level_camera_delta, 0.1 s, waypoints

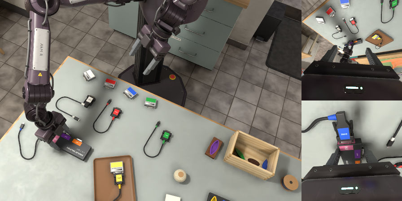R -250 1056 400, 28 95 -14, 44 0 90, 66. L 36 778 594, -44 85 -29, 54 0 -84, 84. Camera 1895, 8 87 49, 100 -10 0

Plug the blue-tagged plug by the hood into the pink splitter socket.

R499499500500499499522 L500500500
